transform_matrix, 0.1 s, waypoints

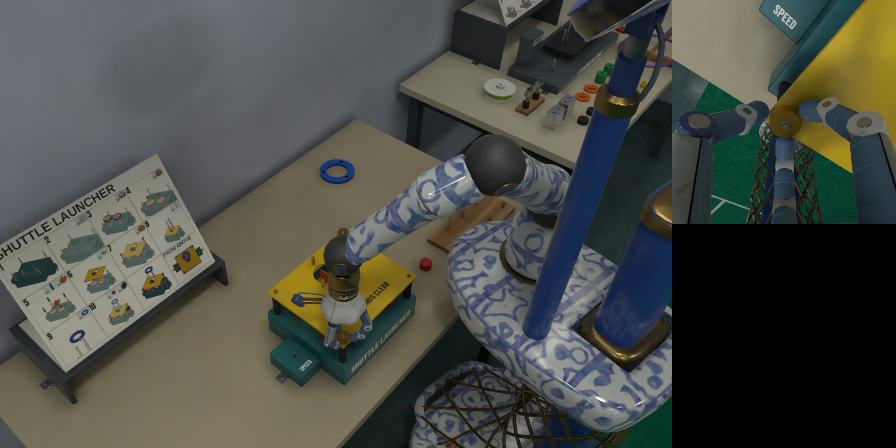R 207 423 900, 1 -1 -100, 33 -95 1, 31, tips 0 -24 146, 21 12 147, -19 12 147. Base. Camera -418 936 2022, 56 -44 -70, -62 -78 0
matrix: 0.945 0.326 0.006 0.207 0.326 -0.945 -0.006 0.423 0.004 0.008 -1.000 0.900; gripper: 0.031; thumb: 0.000 -0.024 0.146; index: 0.021 0.012 0.147; middle: -0.019 0.012 0.147
base: 0.000 0.000 0.000

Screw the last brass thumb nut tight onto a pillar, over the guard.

matrix: 0.337 0.942 0.002 0.207 0.942 -0.337 -0.003 0.423 -0.002 0.003 -1.000 0.900; gripper: 0.036; thumb: 0.000 -0.025 0.146; index: 0.023 0.012 0.147; middle: -0.023 0.014 0.147
